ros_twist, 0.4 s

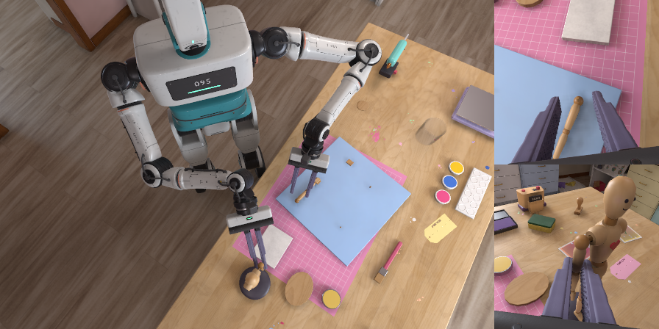R 667 34 220, 87 -1 -49, -2 -100 -1, 12. L 443 242 84, 46 -27 -85, -51 -86 0, 44. Base. Camera 755 20 1208, -38 5 -92, 24 97 -5

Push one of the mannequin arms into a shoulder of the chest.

right_twist: {linear: {x: 0.008, y: -0.011, z: -0.002}, angular: {x: 0.00, y: 0.00, z: 0.00}}
right_gripper: {position: 0.000}
left_twist: {linear: {x: 0.000, y: 0.000, z: 0.000}, angular: {x: 0.00, y: 0.00, z: 0.00}}
left_gripper: {position: 0.044}
cmd_vel: {linear: {x: 0.000, y: 0.000}, angular: {z: 0.000}}
